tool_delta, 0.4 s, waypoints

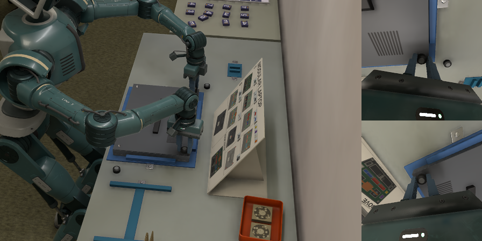R 34 1173 1260, 0 100 0, -95 0 30, 24. L 72 1172 1602, 0 100 0, 40 0 92, 24. Base. Camera 1220, 1 64 77, 100 -2 0

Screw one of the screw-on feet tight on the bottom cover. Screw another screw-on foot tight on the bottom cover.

R500500500500500611497 L499499500500500611497 B500500500
